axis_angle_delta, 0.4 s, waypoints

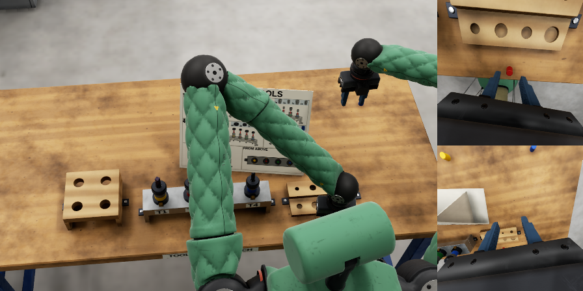R 721 -205 1051, 0 0 -100, 8 -100 0, 47. L 400 -112 860, 1 0 -100, -13 -99 0, 41. Base. Camera -387 272 2426, 57 -3 -82, -5 -100 0

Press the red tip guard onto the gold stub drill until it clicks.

right position: 0.0 0.1 0.1; rotation: -0.78 -0.62 0.11 0.1
left position: 0.0 0.1 -0.8; rotation: 0.06 0.21 0.97 2.6
base: 0.0 0.0 0.0
